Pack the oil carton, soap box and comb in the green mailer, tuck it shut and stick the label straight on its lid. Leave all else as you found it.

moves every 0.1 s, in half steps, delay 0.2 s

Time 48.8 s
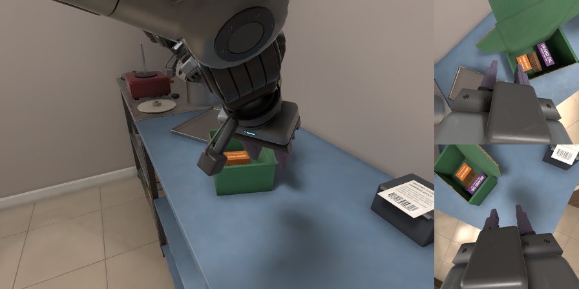C529 R526558344524582553591500459040e449477266 L503553434567573486451529418039e433469508

R545506561502454498500 L515498537486548521500
R533506540500466498500 L538508525488548527500e533458508
R522502524500480500500 L558512520496548530500
R511500509500492500500 L579512516504546530500
L585512516510542527500
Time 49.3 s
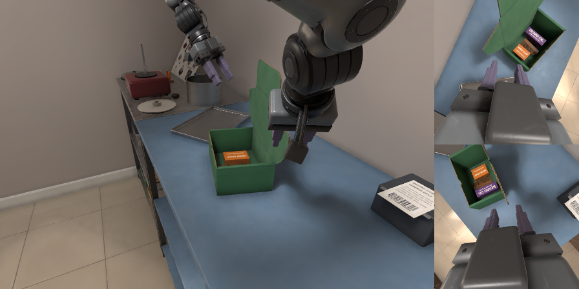C529 R536559357506580559600500491040e469473288 L512553443536582455415509447039e437452515

L571506511511532519500
L549502506509522513500
L522504504
hold
hold
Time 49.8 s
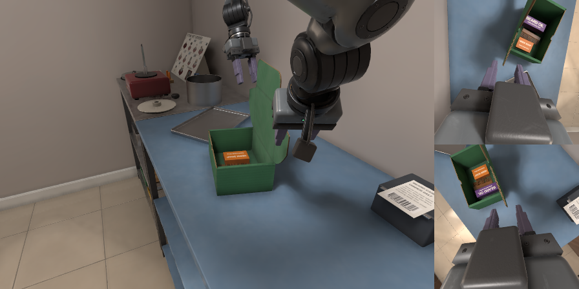C529 R536559357506581559600500491040e470472288 L526554445515588455405500468039e455456504

L500500500500500500500
hold
R500502500 L502502498
R501512508 L504512494
R501522516 L503524488
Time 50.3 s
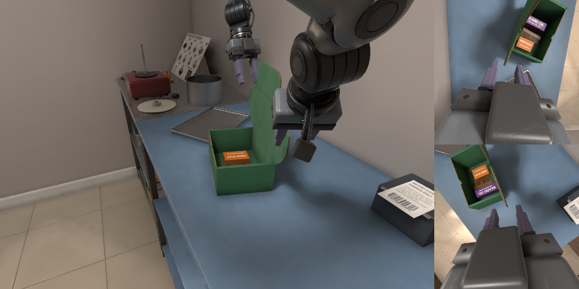C529 R536559357506581559600500491040e470472288 L525555445515588455405500468039e456456504

R500536526 L505538482
R500544530500500500460 L508546475500500500461
R500538528 L506542477
R498526520 L501530484
R491514509 L493516492
